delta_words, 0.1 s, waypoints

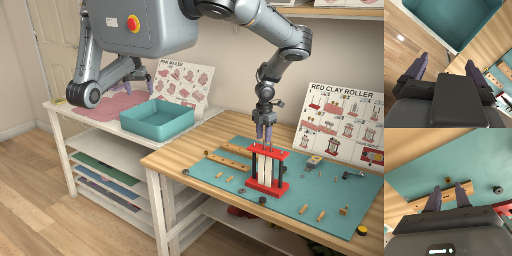R 258 698 1331, 0 100 0, 62 0 -78, 35. L -273 517 1512, 6 96 25, 98 -1 -19, 94. Base. Camera 783, -3 43 90, 100 7 0

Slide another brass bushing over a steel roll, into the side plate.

R down 26 near 1 ccw 1 L right 0 tipaway 0 B499500500
